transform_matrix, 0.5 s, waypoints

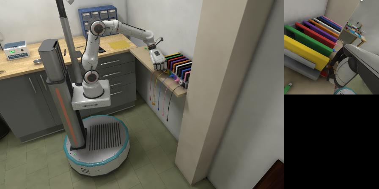R 631 29 925, 15 7 -99, 27 -96 -3, 1, tips 24 50 155, 26 81 158, 9 64 89, -14 61 79, -31 59 72. Base. Camera 241 -1273 1728, 13 78 -61, 98 -18 -1
matrix: 0.950 0.273 0.151 0.631 0.265 -0.962 0.071 0.029 0.165 -0.028 -0.986 0.925; gripper: 0.001; thumb: 0.024 0.050 0.155; index: 0.026 0.081 0.158; middle: 0.009 0.064 0.089; ring: -0.014 0.061 0.079; little: -0.031 0.059 0.072
base: 0.000 0.000 0.000

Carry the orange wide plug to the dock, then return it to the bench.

matrix: 0.945 0.277 0.174 0.627 0.262 -0.960 0.102 0.028 0.196 -0.051 -0.979 0.925; gripper: 0.000; thumb: 0.026 0.067 0.146; index: 0.029 0.065 0.148; ring: -0.014 0.062 0.079
